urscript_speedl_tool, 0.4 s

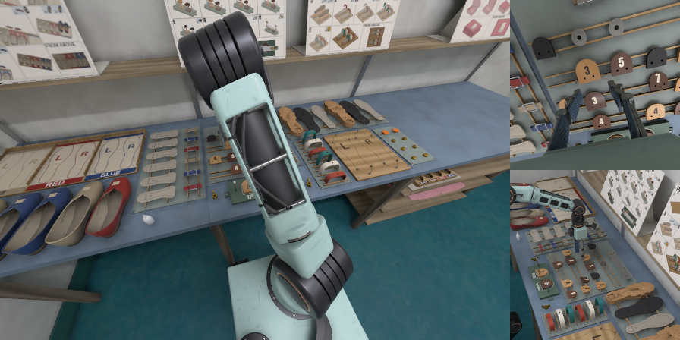R -99 492 574, 1 100 -1, 96 -1 29, 61. Base. Camera 552, 0 77 64, 100 0 0

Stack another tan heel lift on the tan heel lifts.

speedl(in_tool([0.039, -0.018, 0.065, 0.00, 0.00, 0.00]), a=5)
rq_move(141)
set_base([0.000, 0.000, 0.000])
